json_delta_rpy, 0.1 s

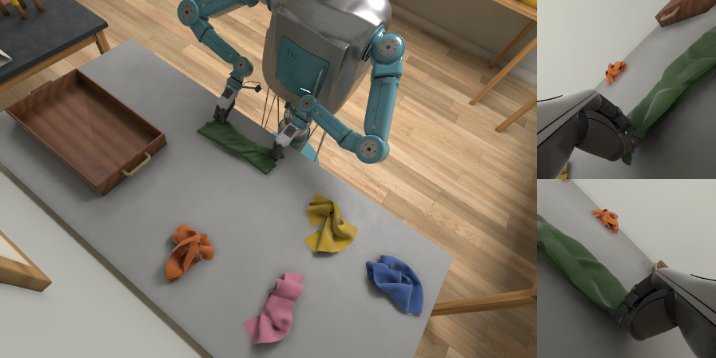R 364 -174 835, 22 1 -98, 98 4 22, 0, tips 16 44 122, 21 57 124, 4 56 124. L 351 95 835, 22 0 -98, -98 -1 -22, 0, tips 16 -43 123, 21 -56 125, 4 -53 124. Base. Camera 949 357 1792, -44 -20 -87, -60 79 12

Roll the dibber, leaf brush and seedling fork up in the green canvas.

{"right": {"position": {"x": -0.7, "y": 0.0, "z": -0.7}}, "left": {"position": {"x": -0.7, "y": 0.0, "z": -0.9}}}
